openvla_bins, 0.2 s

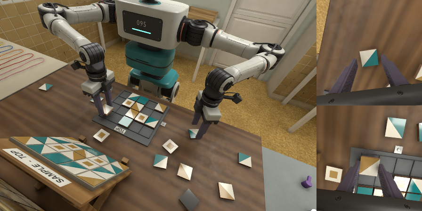R -239 10 666, -9 70 71, 42 -62 66, 47. L 168 102 637, -8 70 71, 6 72 -69, 62. Base. Camera 555, 9 -70 -71

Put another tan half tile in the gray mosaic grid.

127 135 136 128 128 128 74 127 135 136 128 128 128 123 128 128 128
